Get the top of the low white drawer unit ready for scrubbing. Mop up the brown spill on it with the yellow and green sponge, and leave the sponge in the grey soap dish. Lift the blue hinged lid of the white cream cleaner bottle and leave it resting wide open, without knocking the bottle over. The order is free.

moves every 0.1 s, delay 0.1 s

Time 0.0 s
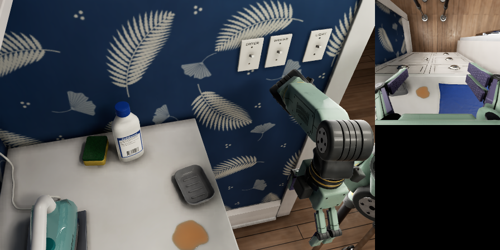C547 R561667340500600500521500402120e568649419

hold
R500497500
R500490500e500491500
R500482500e500482500
R500476500e500476500
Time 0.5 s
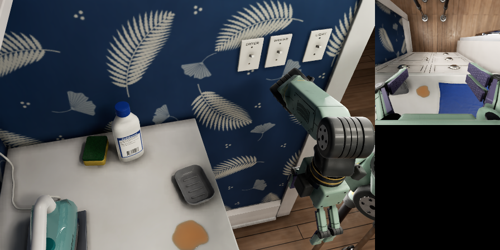C547 R561664340500600500521500402120e568648418

R500476500e500477499
R500478500e500479500
R500484500e500481502
hold
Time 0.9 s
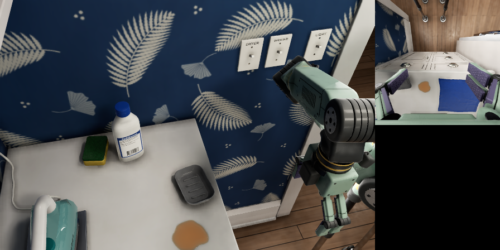C547 R561654340500600500521500402120e568638418

hold
hold
hold
hold
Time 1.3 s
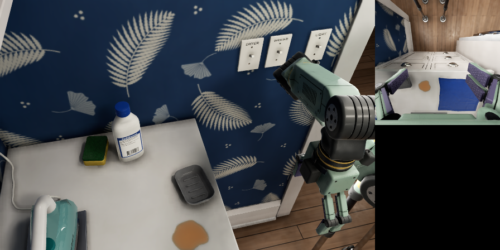C547 R561653340500600500521500402120e568636419

R495501502498501502460
R487504504496503504460
R476509507493506507460
R466513510490508510460
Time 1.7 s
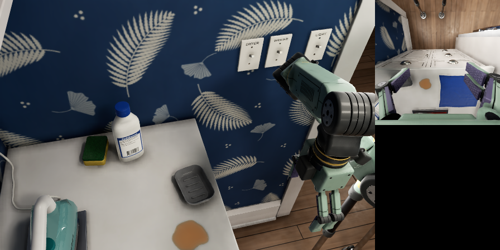C547 R558654341496600496519497402111e568637421

R458515513488510512460e515522531
R453516515486511514467e524520535
R451517516486512515500e522526533
R451517516486512516500
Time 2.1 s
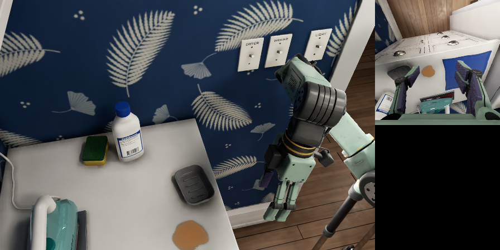C547 R540661347477595481506481402075e573647432

R449518516485512516500
R450516516485512516500
R452513518488512514500
R452510521490512513500
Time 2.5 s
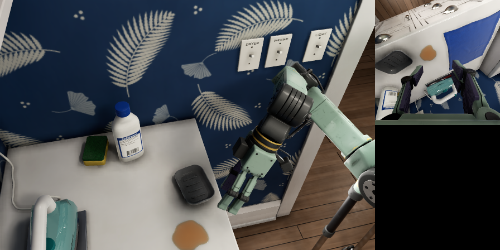C547 R519668354453582468495462408065e579662443

R452504527494512511500
R456497531499511508500
R459490535503510504500
R463484537507510501500
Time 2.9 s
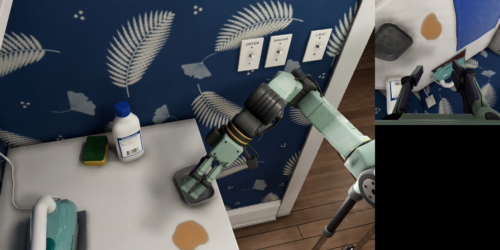C547 R499669365438573473486455412065e582670446

R466481538510509499500
R468479538511509498500
R468478539511509498500e488476485
R469478539511509497500e486479483
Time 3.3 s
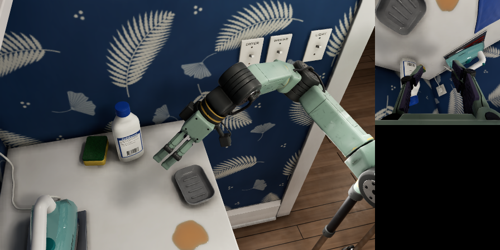C547 R485661382437577491473467409065e580660443

R468478539511509497500
R468477539512509498500
R468477540512509498500
R469478539512509498500
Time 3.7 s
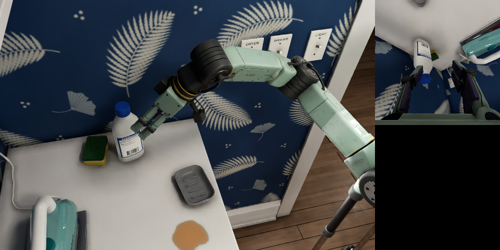C547 R472652398441580511461483410065e574651435

R471480535511508498500
R475481531509507498500
R482486522507505499500
R489491514505504500500
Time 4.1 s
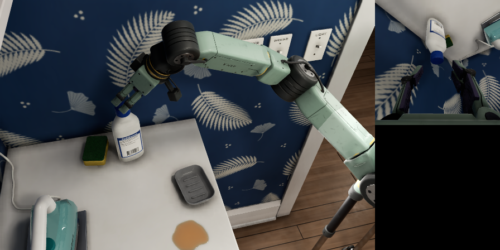C547 R460644413447580527451497413065e567642423

R495495506
hold
hold
hold
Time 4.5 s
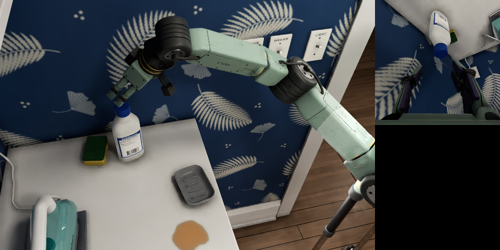C547 R459642415447579531449500414065e565640419

R499505499500500500497
R497510499
R496516498500499500500
R495521498
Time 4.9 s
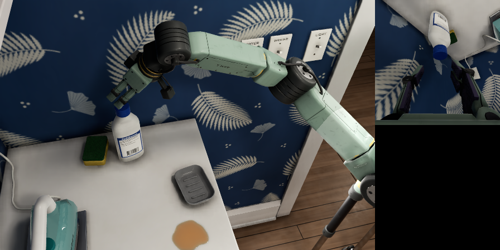C547 R458645415447579531449500414062e565641420

R496520499
R497518500
R498515500
R498515501e499511506
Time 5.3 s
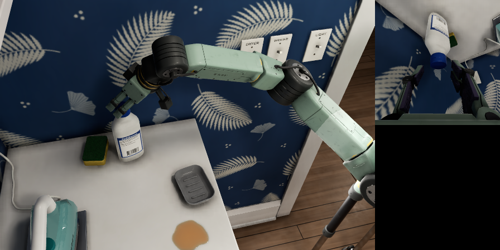C547 R456653414447579531450500414062e565644423

R498514501
R499511501
R500505500
hold
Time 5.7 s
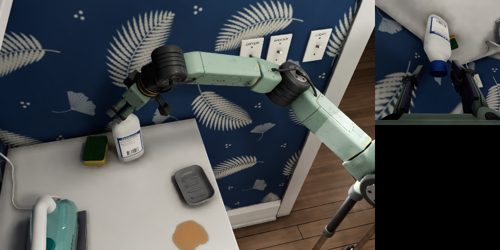C547 R456658415447579531450500414062e565648425

hold
R500500500500499500464
hold
R500500500500500500500
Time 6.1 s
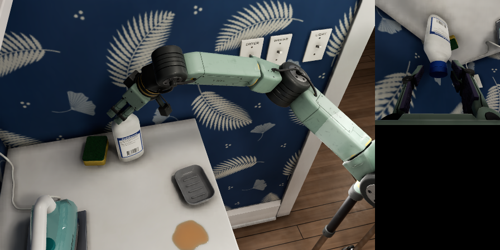C547 R456658415446579530450500413061e565648425

hold
hold
hold
hold
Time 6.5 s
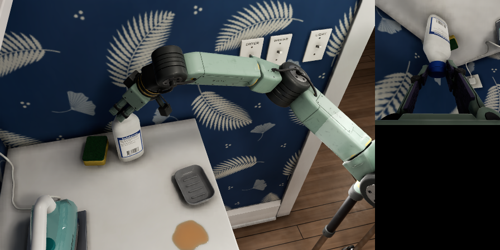C547 R456658415447579530450500413039e565648425

hold
hold
hold
hold
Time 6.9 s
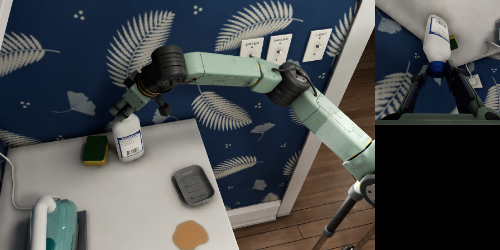C547 R456658415447579530450500413039e565648425

hold
R500498500
R500496501
R503493501500502500500
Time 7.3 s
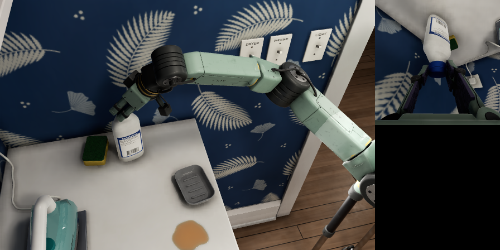C547 R455658415447579530450500413039e565648425

R508491501501504500500
R514492501501507501500
R518494503500509501500
R517496503500509500500
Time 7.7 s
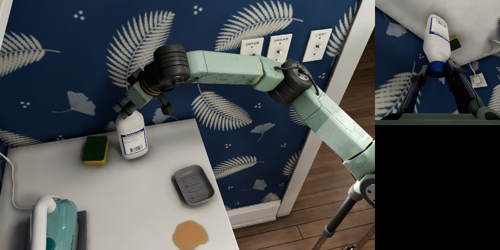C547 R459657415449579535444500417039e566646425

R515497502500507500500
R510501501500505500500
R506503502500503500500
R502504501
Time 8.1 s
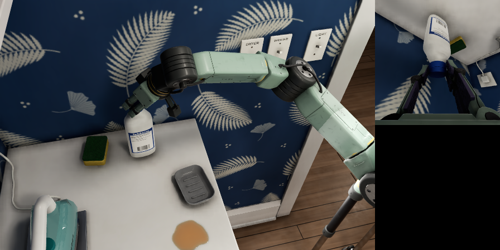C547 R465657417453579539436500423039e569645427

R501503499
hold
R500500500500500500523
hold
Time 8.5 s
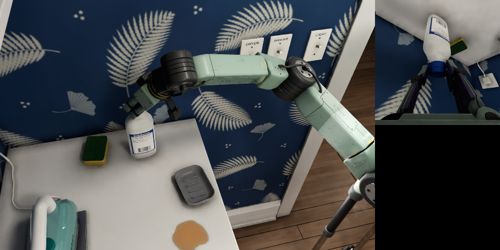C547 R465658416453579540436500423039e569646427

hold
hold
hold
hold
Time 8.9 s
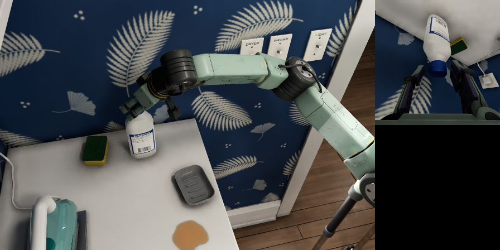C547 R465658417453579539436500423062e569646427

R500500500
R500497499
R501494499
R502488498
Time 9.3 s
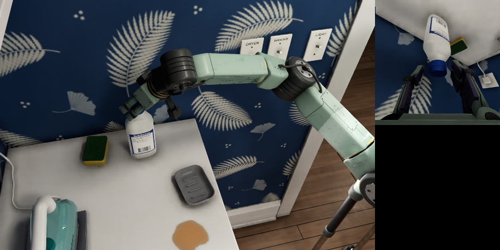C547 R465658416453579539436500423062e569646427

R502483498
R503480498
R503480499
R502486499
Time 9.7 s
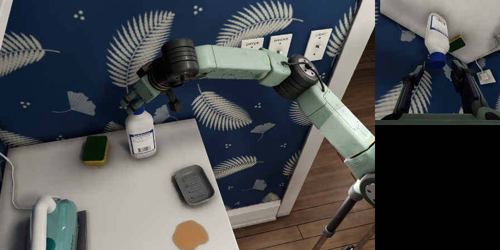C547 R466650416453579539436500423062e569642425

R501491499
hold
hold
hold
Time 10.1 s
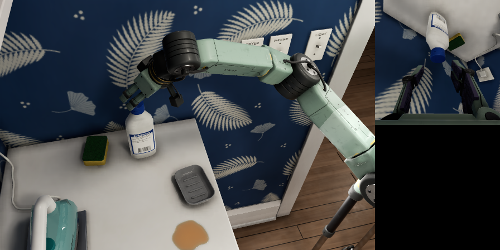C547 R466647415453579539436500423062e569640423

R498495498500500501524
R496491495500501502500
R488494485501504503500
R480501476502507505500
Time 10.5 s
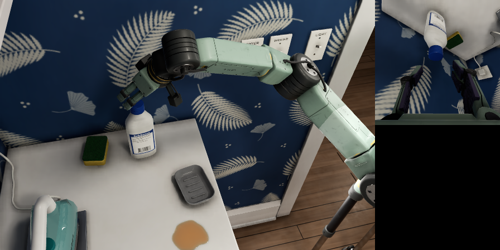C547 R465645414452578540435499424070e568639422

R472505467502509508500e475504470
R469507463502511509500
R467512463501512509500
R467517468501512509500
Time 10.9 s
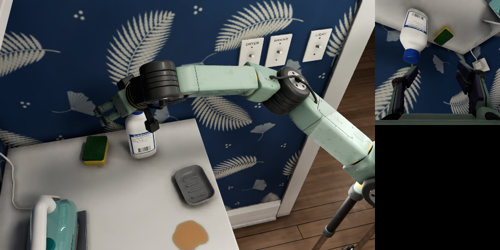C547 R453647400451572549425494434086e558640409

R468528479501513509500
R472538491500513508500
R478545504499512506500
R484547513499511504500
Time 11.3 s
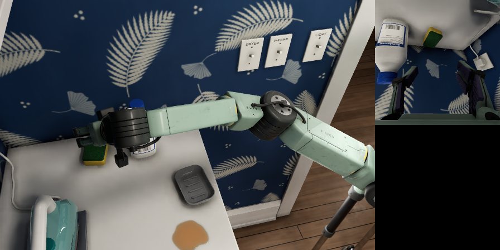C547 R441660393453567558415484449086e548646394

R486547519498511504500
R487546518498510503500
R489542517498509503500
R491537514498508502500
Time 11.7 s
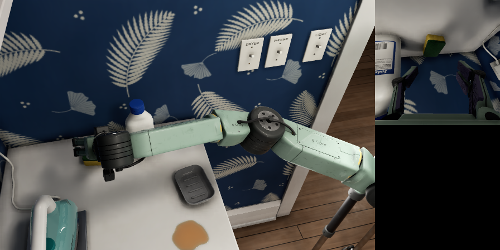C547 R435680400460566563409480464086e543656391

R493525511499506502500
R496515506499503501500
R499507502
R500502501
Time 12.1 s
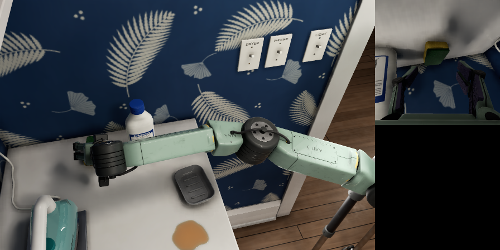C547 R432689404463567565407477471086e541663388

hold
hold
R497504503501502500508
R495509507501503500500
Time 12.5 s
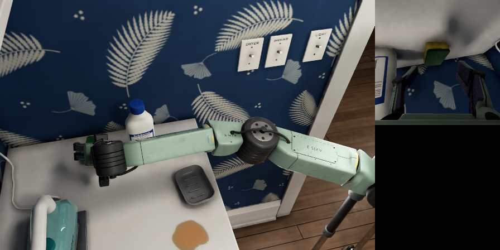C547 R432689404463567565407477471086e541663388

R493517511501503500500
R493521514502503500500
R493522513502503500500
R495520508
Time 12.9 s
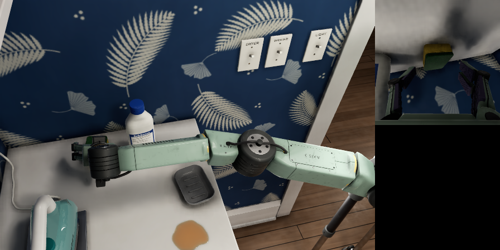C547 R430697409467566568406478476094e539667382

R497516505
R498513505
R498507502
hold
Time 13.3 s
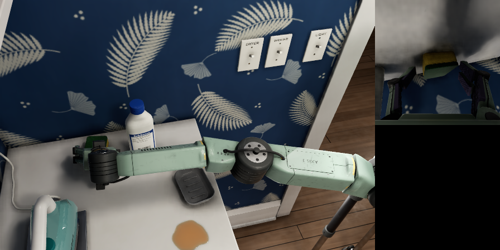C547 R428703412468565568405478476094e538672379

hold
R500500500500500500460
R500500500500500500460
R500500500500500500460
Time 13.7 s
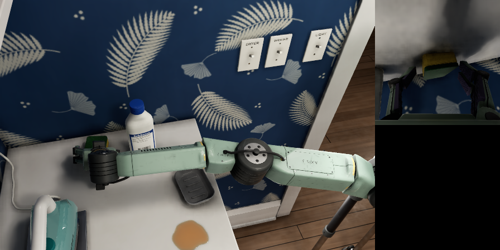C547 R428703412467565569405478476090e538672379

R500500501500500500460
R500500500500500500464
hold
hold
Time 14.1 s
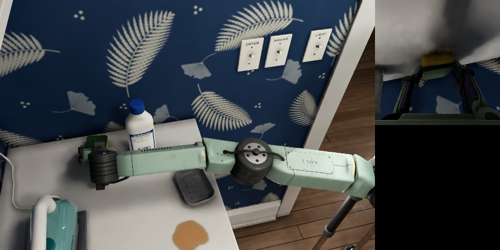C547 R428703412467565569405478476059e538672379

hold
hold
hold
hold
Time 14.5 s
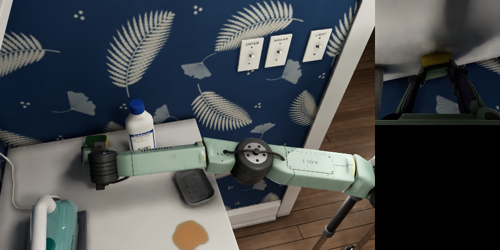C547 R428703412467565569406477476045e538672379

hold
R501496499
R502489497
R506479491500499500500
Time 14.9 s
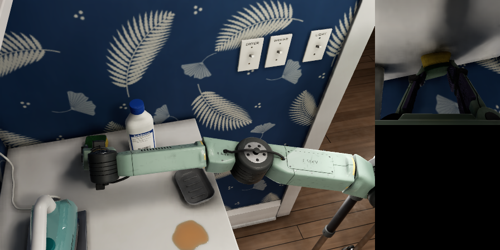C547 R428702411467565569405478476045e538672379

R512473484499497500500
R520477478499495499500e511483541
R526486474499494499500
R531491469499493499500
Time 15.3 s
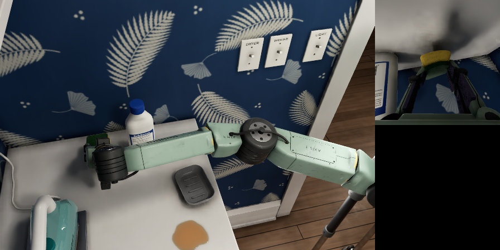C547 R434693404464566566407478471044e541665390

R535492466499492498500
R537491463499491498500
R538491461499491498500
R538493462499491498500
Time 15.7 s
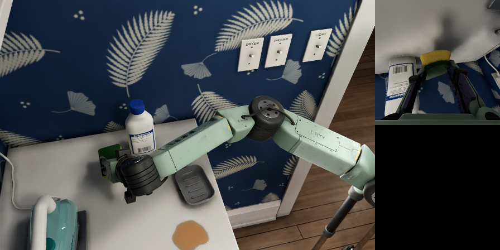C547 R449689389456566561411478460044e547660404

R540495464499490498500e509495515
R541498467500490498500e510497516
R544501468500490499500e509498515
R544504471499490500500e509499515
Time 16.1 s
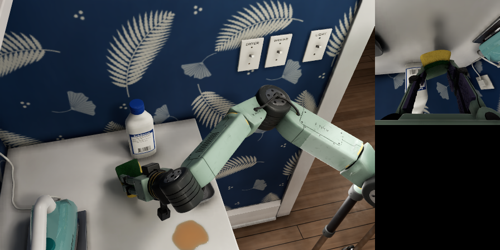C547 R466687374449567554418480447044e552657412

R546507473499490500500e512492514
R546509475500490500500e514485512
R547509476500490500500
R547510476500490500500
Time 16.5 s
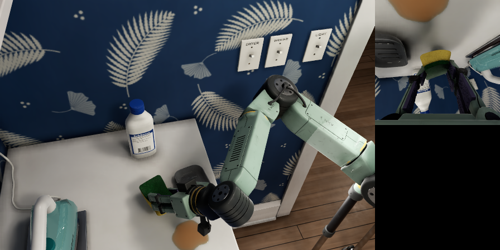C547 R485690363440566545427478435044e557653418

R546510477500490500500
R543512478500491500500
R535513482500493500500
R525516487500495500500
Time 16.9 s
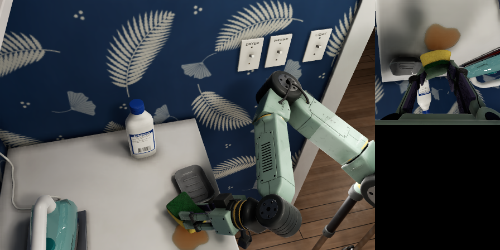C547 R504694354433565536437478425044e559652421

R515519492500497500500
R508519496500498499500e499499498
R503516498e502492498
R501511499e502493499
